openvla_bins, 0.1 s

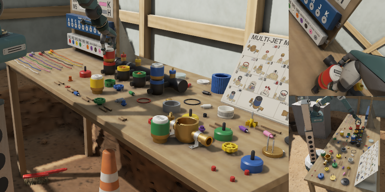R -177 -225 1875, -4 94 35, 65 -24 72, 34, tips 11 13 124, 14 79 125, 6 45 63. Base. Camera 504, 1 -95 -32

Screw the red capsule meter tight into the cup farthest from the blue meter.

128 125 127 127 125 125 94 127 124 128 128 132 128 128 128 128 128 128 128
